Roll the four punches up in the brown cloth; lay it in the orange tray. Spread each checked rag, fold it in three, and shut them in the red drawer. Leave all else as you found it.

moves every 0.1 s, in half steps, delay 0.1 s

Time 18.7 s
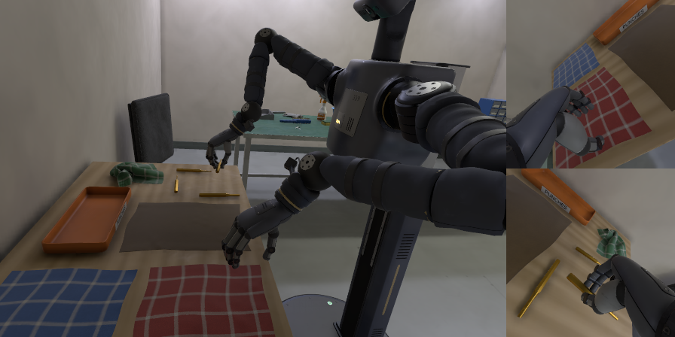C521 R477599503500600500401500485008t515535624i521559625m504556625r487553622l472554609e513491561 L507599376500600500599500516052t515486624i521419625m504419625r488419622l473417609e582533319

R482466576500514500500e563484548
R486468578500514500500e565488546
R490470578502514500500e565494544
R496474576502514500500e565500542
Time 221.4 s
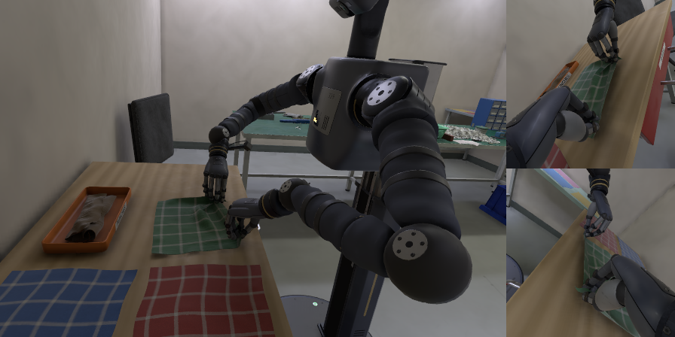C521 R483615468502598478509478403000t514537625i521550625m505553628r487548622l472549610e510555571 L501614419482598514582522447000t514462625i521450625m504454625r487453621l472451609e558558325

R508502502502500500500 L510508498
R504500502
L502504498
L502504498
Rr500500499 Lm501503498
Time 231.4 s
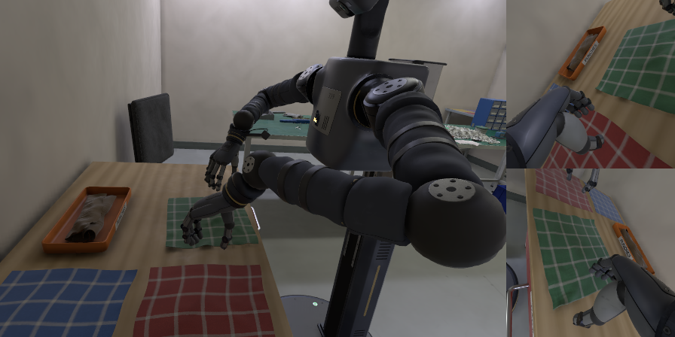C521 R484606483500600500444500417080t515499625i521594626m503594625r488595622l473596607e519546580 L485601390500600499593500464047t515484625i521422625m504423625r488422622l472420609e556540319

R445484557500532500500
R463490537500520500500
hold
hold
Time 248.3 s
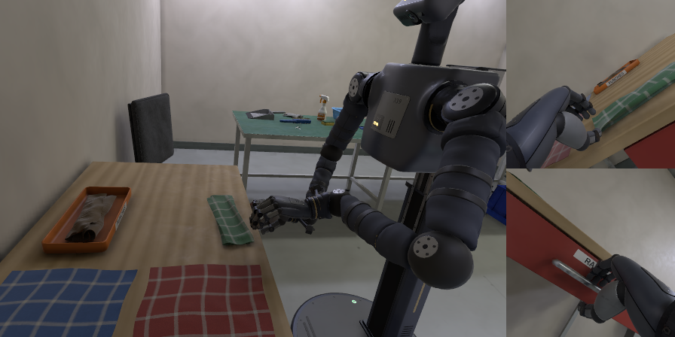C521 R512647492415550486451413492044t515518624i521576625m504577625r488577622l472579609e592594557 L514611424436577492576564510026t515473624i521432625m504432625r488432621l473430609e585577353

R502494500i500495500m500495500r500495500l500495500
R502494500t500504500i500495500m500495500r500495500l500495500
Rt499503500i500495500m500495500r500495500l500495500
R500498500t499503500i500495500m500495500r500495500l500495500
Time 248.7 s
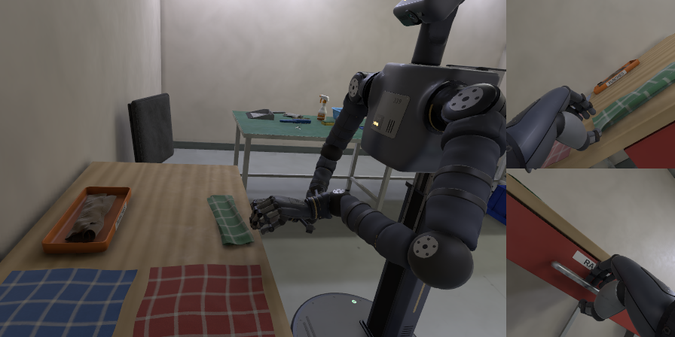C521 R513646492415550486450414492034t516522624i521571625m504571625r488572622l472574609e592593558 L514611424436577492576564510026t515473624i521432625m504432625r488432621l473430609e585577353

Rt500503500i500495500m500495500r500494500l500495500
Rt500504500i500495500m500495500r500495500l500495500
Rt500504500i500495500m500495500r500494500l500495500
Rt500504500i500495500m500494500r500494500l500495500
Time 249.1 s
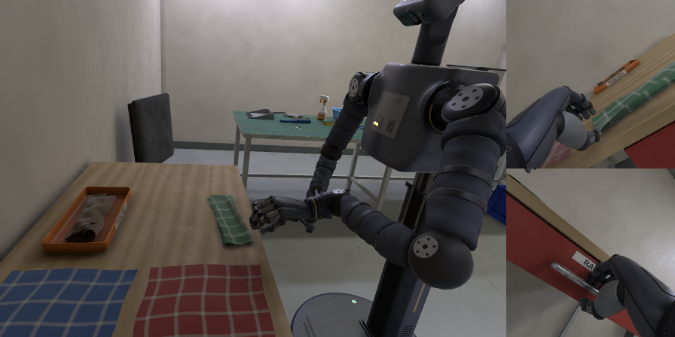C521 R513645492415550486450414492023t515526624i521564626m504564626r488564622l472566609e592593558 L514611424436577492576564510026t515473624i521432625m504432625r488432621l473430609e585577353

Rt500504500i500494500m500494500r500494500l500495500
Rt500504500i500494500m500494500r500494500l500495500
Rt500504500i500494500m500494500r500494500l500495500
Rt500504500i500494500m500494500r500494500l500494500
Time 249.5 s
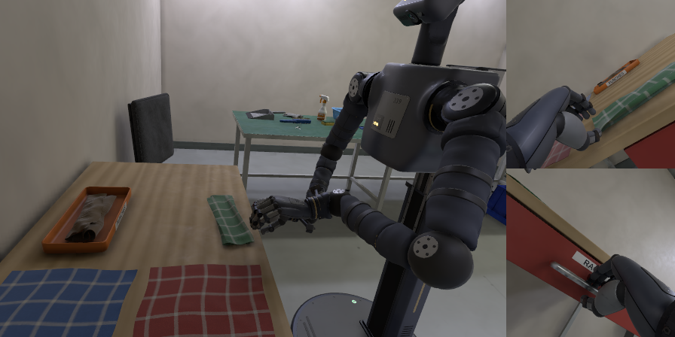C521 R513645492415550486450414492011t515531624i521557626m504557626r488557622l472560609e592593558 L514611424436577492576564510026t515473624i521432625m504432625r488432621l473430609e585577353

Rt500505500i500495499m500495499l500499500
Rt500505500i500496499
Rt500505500i500498500m500499500
Rt500505500i500499500
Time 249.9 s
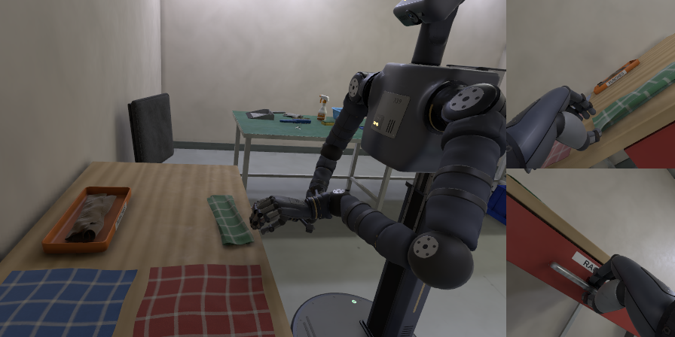C521 R512645492415550486451413492001t515536624i521552626m504551625r487552622l472558610e592593558 L514611424436577492576564510026t515473624i521432625m504432625r488432621l473430609e585577353

Rt500505500
Rt500505498i499492497m500498499r500498499l501499500
Rt502517493i499485494m500495497r500497499l501498499
R504502502t503528486i498480491m501493496r501496498
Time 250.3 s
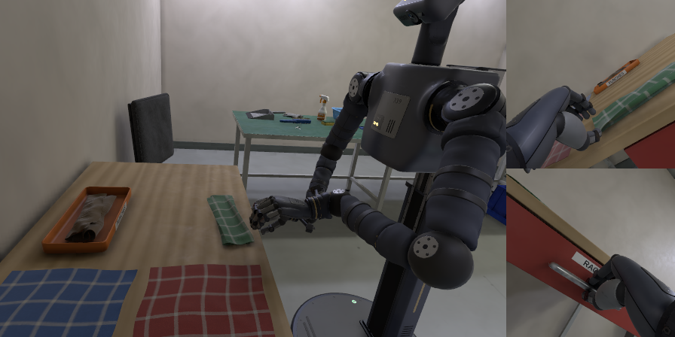C521 R512645492415550486451413492000t515538625i521554627m504550625r487551622l473558609e592593558 L514611424436577492576564510026t515473624i521432625m504432625r488432621l473430609e585577353

R508502502t504531485i498480491m501494497
R514502502t503529486r501497499
R518498502m500495498e500496506
R526498505
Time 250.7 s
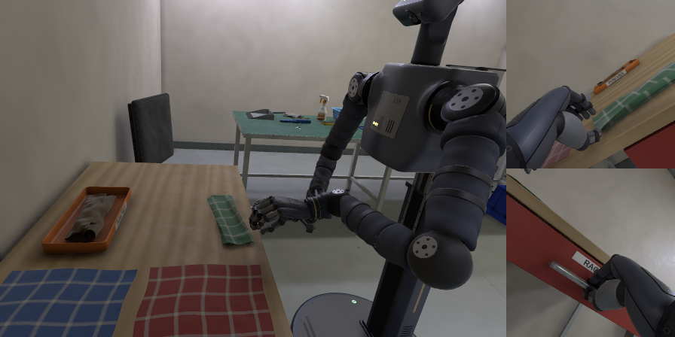C521 R513645492415550486450414492000t515541624i520551626m505547624r488550622l473558609e592593558 L513611424436577492576564510026t515473624i521432625m504432625r488432621l473430609e585577353

R536498507r500496498
R546498509
R552498509
R558498512
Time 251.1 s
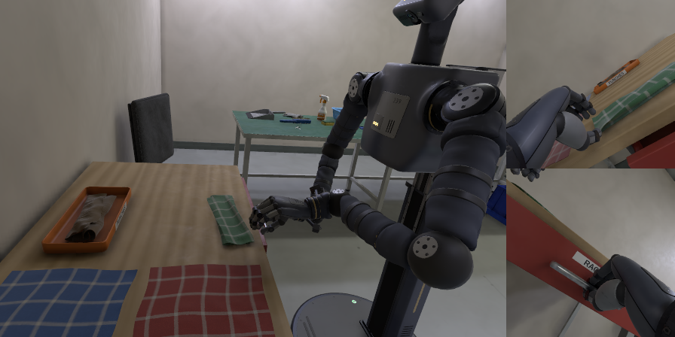C521 R518645493415550485450414492000t515541624i520551625m504546623r487550621l473558609e594592560 L513611424436577492576564510026t515473624i521432625m504432625r488432621l473430609e585577353

R566498512
R576498514
R586498514
R590498516
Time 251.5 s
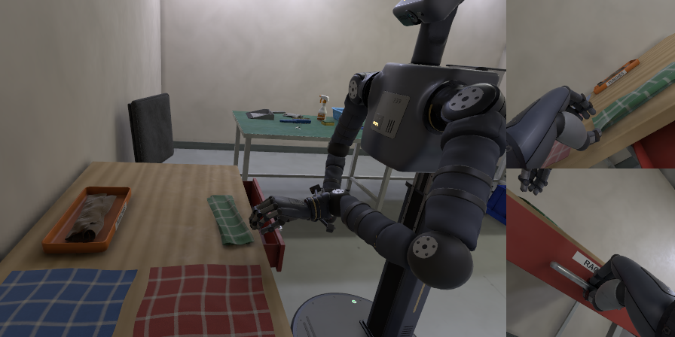C521 R534645495415550486450414492000t515541624i520551625m504546623r487550621l473558609e601591563 L513611424436577492576564510026t515473624i521432625m504432625r488432621l473430609e585577353

R588498516
R580498514
R570498512
R556498510
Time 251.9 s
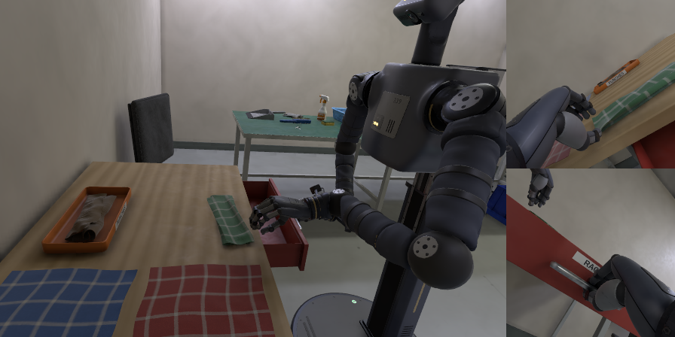C521 R551645498415550486450414491000t515541624i520551625m504546623r487550621l473558609e608588565 L514611424436577492576564510026t515473624i521432625m504432625r488432621l473430609e585577353

R546498507
R538498507
R532498505
R520498503
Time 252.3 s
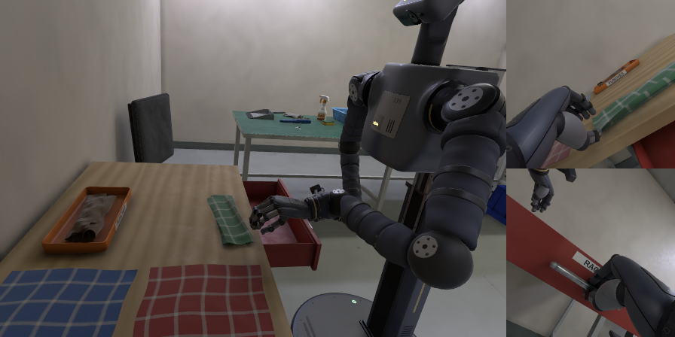C521 R560645500415550486450414492000t515541624i520551625m504546623r487550621l473558609e613587566 L514611424436577492576564510026t515473624i521432625m504432625r488432621l473430609e585577353

hold
Rr501498499
hold
R504498500t503525488i500485493m501497498
R512498502t502521491i500487495m501498499r500499499
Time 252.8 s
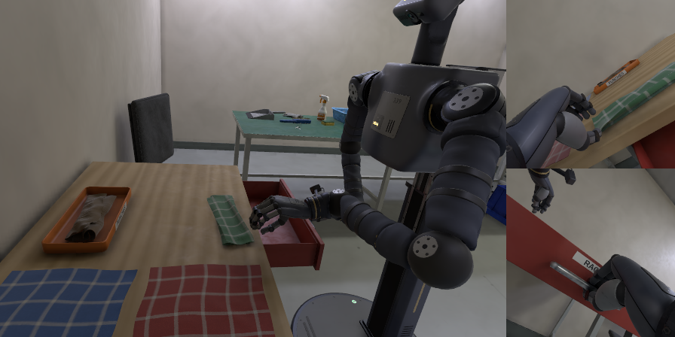C521 R562645500415550486451413492000t515541624i520551625m504546623r488550621l473558609e614587566 L514611424436577492576564510026t515473624i521432625m504432625r488432621l473430609e585577353

R524498505t502518493i501489496m500499499r500499500l500499500
R530498505t502515494m500499499
R532498505t501514495i500490496m500500499r500499500
R530498505t501513496
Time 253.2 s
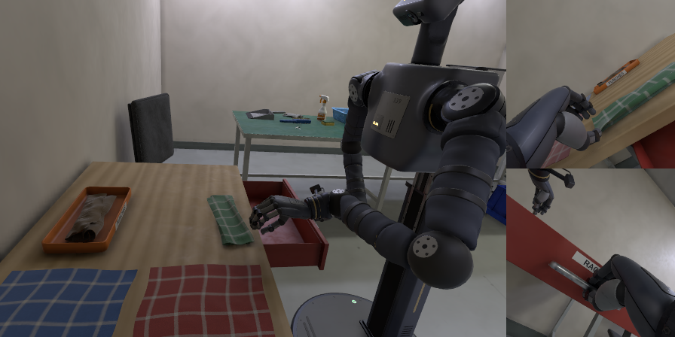C521 R566645501415550486451413492000t515540624i521552626m504547623r488550622l473557609e615586566 L514611424436577492576564510026t515473624i521432625m504432625r488432621l473430609e585577353

R528500503t500512496i499492497
R518500502t500512496
Rt500511496i499493498m500500501
hold
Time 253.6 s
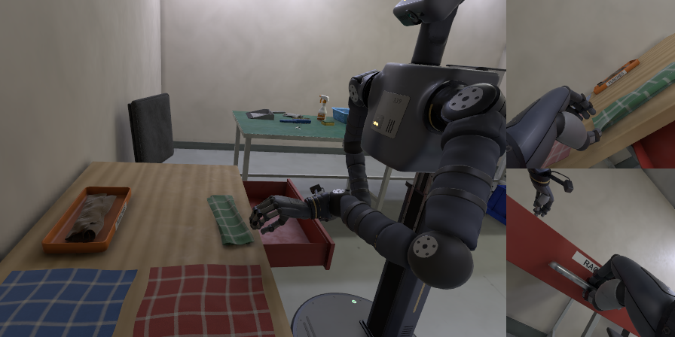C521 R570645502415550486451413492000t515540624i521552626m505547623r488550622l473558609e617586566 L514611424436577492576564510026t515473624i521432625m504432625r488432621l473430609e585577353

hold
R514500500t500510497
R526500503
R532500505
R530500505
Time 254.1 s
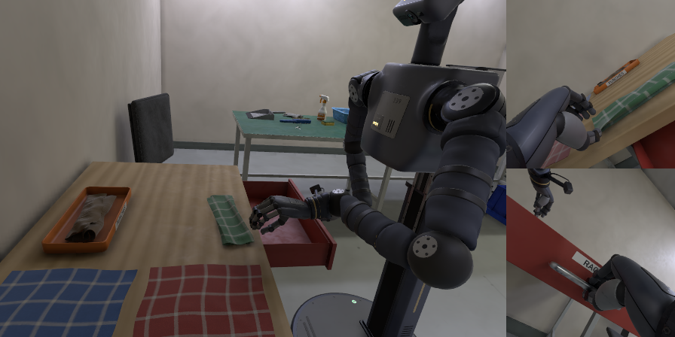C521 R572645502415550486451413492000t515540624i522553626m504547624r488550622l473557609e618586566 L514611424436577492576564510026t515473624i521432625m504432625r488432621l473430609e585577353

R530500503
R528500503
R520500503
hold
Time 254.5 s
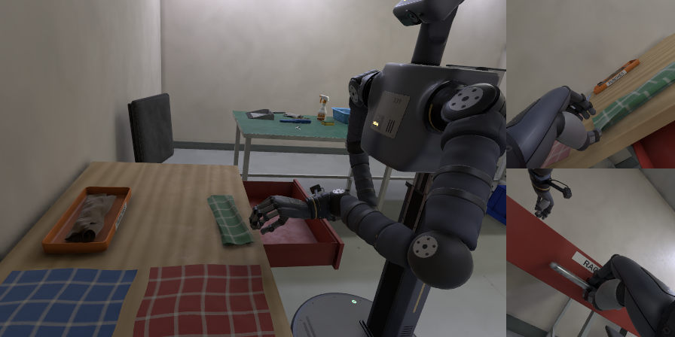C521 R578645503415550486451413492000t515540624i522553626m504547624r488550622l473557609e621585566 L514611424436577492576564510026t515473624i521432625m504432625r488432621l473430609e585577353

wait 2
Rt500505498i499496499r500499500
Rt500499500i500501500r500501500l500501500
Rt500498500i500501500m500502500r500502500l500502500
Rt500498500i500505501m500503500r500503500l500503500
Rt500497500i500506501m500505500r500504500l500504500
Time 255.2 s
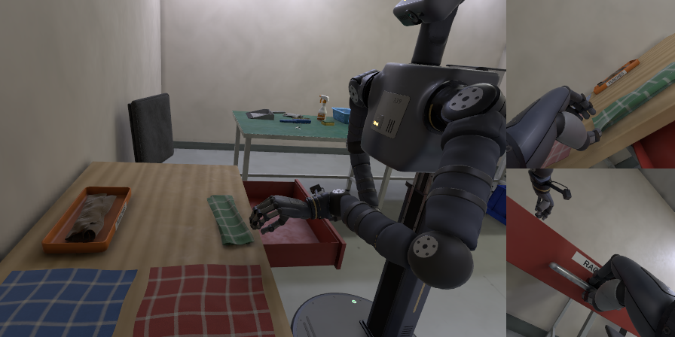C521 R579645503415550486451413492000t515538625i521554627m505547624r487551622l473558609e621585566 L514611424436577492576564510026t515473624i521432625m504432625r488432621l473430609e585577353

Rt500493500i500510500m500511501r500510500l500508500
Rt500485500i500518497m500514500r500513500l500513500
Rt500479500i500522497m500523501r500522500l500517501
Rt500475500i500524498m500523501r500524500l499522500
